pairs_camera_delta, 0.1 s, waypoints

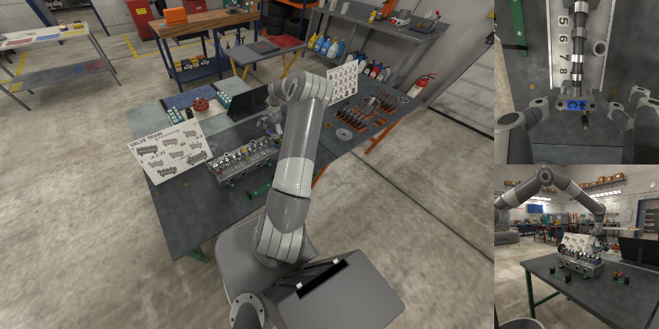R 150 -206 1045, 0 57 82, -53 -69 49, 70, tips 0 -48 174, 30 95 176, 0 45 176, -30 95 176. Base. Head -26 55. Camera 959, 0 -58 -82

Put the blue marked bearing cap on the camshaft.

position x=+0 y=+6 z=+8 grip=-14 thumb thumb_x=+0 thumb_y=+15 thumb_z=-3 index index_x=+0 index_y=+1 index_z=+0 middle middle_x=+0 middle_y=-24 middle_z=-5 ring ring_x=+0 ring_y=+0 ring_z=+0 | base forward=+0 left=+0 turn_left=+0.0 | head pan=+1.0 tilt=+0.4
